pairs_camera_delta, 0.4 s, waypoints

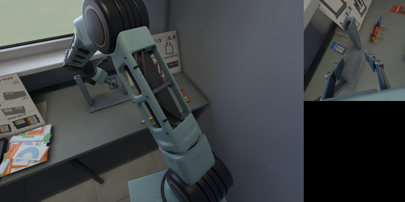R -235 -101 803, 19 17 97, 87 43 -24, 75. Base. Camera 731, 0 -64 -77

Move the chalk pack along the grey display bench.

position x=-43 y=-12 z=+86 rotation rx=+7.2 ry=-11.7 rz=-21.7
